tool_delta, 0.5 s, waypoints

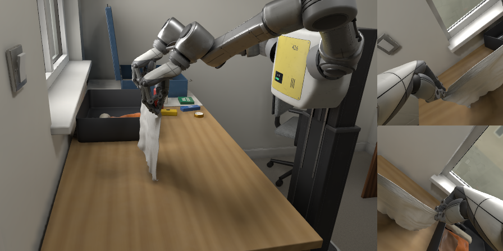R -150 289 1108, 0 100 0, -96 0 -29, 0, tips 18 50 134, 30 57 137, 7 52 135, -11 46 60. L -85 289 868, 1 100 1, 98 -1 22, 0, tips 17 -44 135, 21 -54 136, 7 -48 134, -11 -46 60. Base. Camera 551, 2 36 93, 100 -5 0

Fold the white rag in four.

R502459530500500500500t503528486i491481492m499488493r500499500 L501541530501499500500t504469486i500517493m498511493r500501501
